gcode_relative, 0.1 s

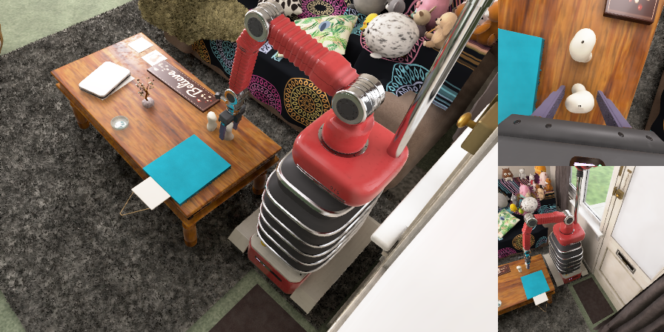R 44 -534 448, 1 -14 -99, -100 -5 0, 79. Camera 955 357 1871, -47 -38 -80, -70 71 7

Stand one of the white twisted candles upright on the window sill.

G91 G1 X0.0 Y0.0 Z0.0 A0.0 B0.0 C0.0 S39.0
